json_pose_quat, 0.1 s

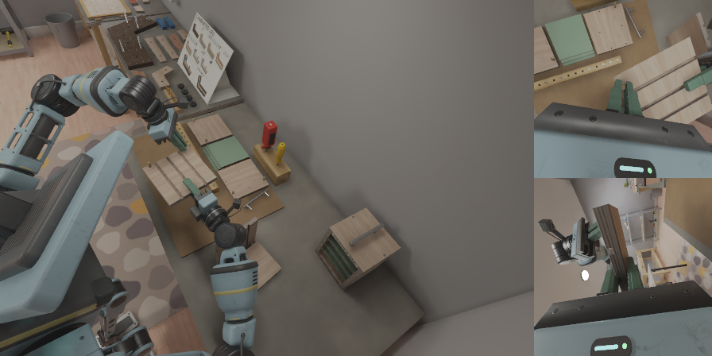R 503 16 254, -3 100 3, 2 3 -100, 15. L 558 138 285, 32 -25 -91, -62 -78 0, 6. Base. Camera 316 -453 944, 46 40 -79, 76 -65 11
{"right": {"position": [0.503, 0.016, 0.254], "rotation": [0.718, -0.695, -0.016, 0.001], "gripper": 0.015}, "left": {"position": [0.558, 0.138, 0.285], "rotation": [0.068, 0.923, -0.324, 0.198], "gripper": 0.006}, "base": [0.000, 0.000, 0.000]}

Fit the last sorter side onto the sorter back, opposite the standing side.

{"right": {"gripper": 0.000}, "left": {"gripper": 0.020}}
